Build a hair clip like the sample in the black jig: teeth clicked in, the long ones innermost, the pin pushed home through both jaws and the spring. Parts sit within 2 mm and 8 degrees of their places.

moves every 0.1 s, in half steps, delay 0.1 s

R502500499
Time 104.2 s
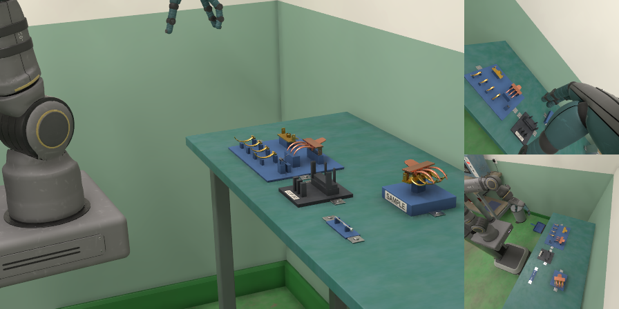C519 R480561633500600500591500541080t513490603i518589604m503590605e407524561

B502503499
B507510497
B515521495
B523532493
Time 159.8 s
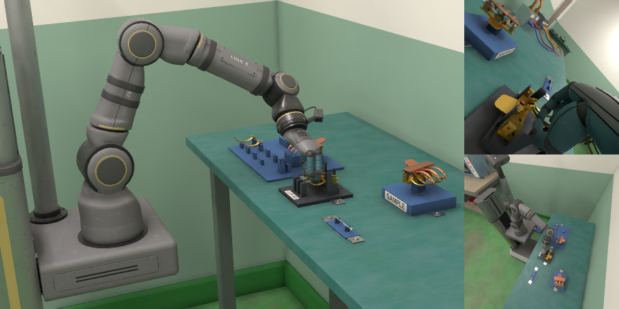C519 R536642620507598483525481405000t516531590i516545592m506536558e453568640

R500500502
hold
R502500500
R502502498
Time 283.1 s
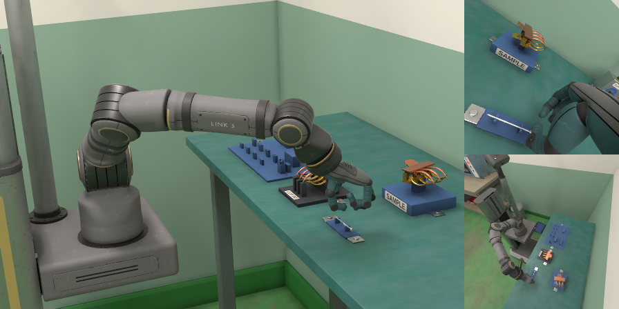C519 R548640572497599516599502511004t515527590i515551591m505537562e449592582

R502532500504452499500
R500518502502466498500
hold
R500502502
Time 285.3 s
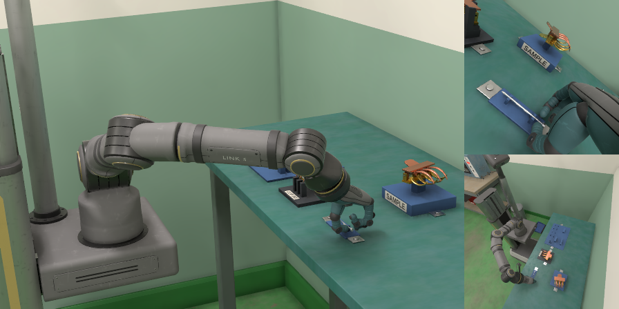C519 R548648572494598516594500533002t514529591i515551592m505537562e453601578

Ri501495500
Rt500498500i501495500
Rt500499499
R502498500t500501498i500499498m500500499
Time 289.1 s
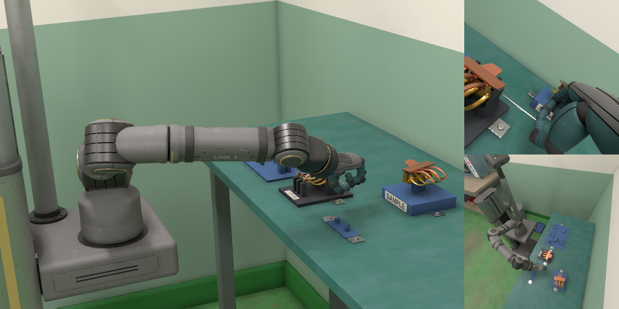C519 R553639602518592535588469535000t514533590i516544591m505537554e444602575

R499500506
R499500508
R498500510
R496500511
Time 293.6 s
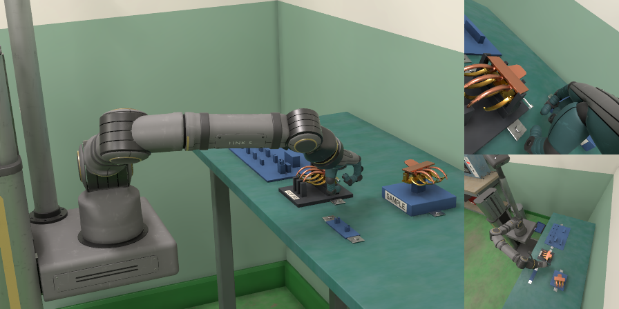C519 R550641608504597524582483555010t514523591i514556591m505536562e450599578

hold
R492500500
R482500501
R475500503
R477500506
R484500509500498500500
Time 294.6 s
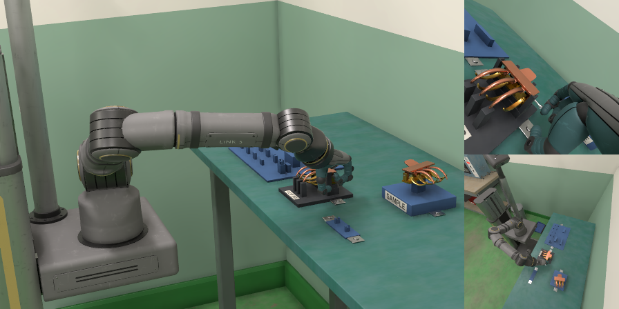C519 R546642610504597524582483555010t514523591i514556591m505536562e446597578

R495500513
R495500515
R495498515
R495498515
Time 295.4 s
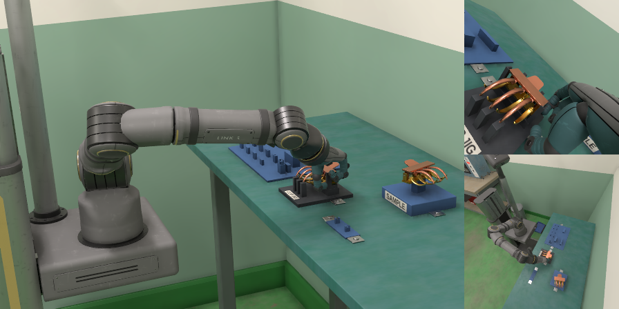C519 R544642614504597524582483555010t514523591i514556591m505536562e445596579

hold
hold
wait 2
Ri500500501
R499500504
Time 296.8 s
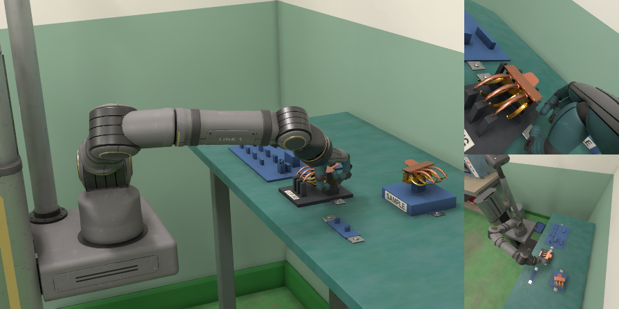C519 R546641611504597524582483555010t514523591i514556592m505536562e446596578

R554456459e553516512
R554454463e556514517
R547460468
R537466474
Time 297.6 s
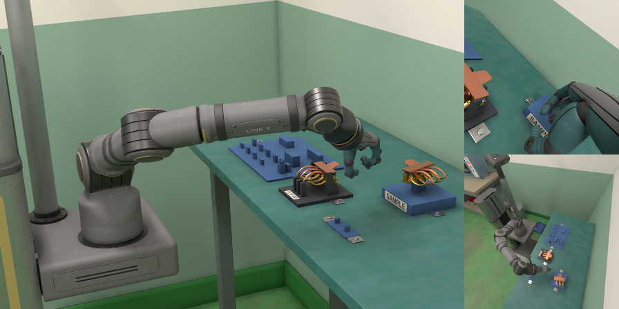C519 R558630601504597524581483555010t514523591i514556592m505536562e459600582

hold
hold
hold
hold
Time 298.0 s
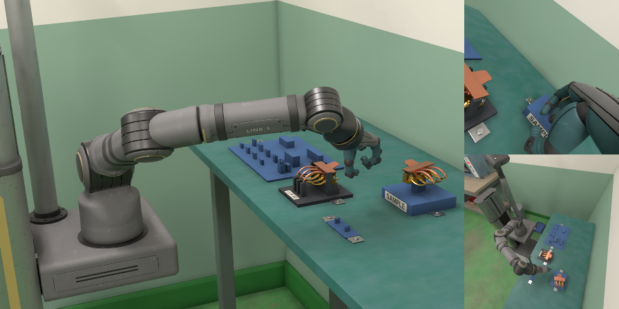C519 R558630601504597524582483555010t514523591i514556592m505536562e459600582

hold
hold
hold
hold
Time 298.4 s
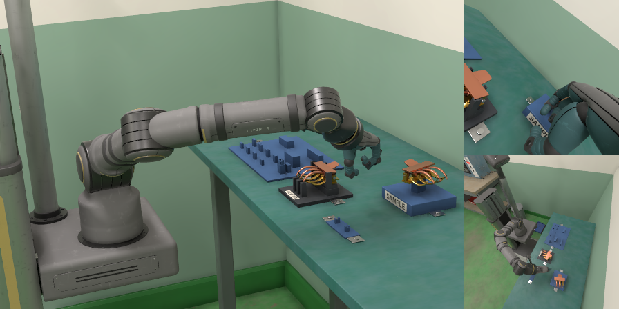C519 R558630601504597524582483555010t514523591i514556592m505536562e459600582

done
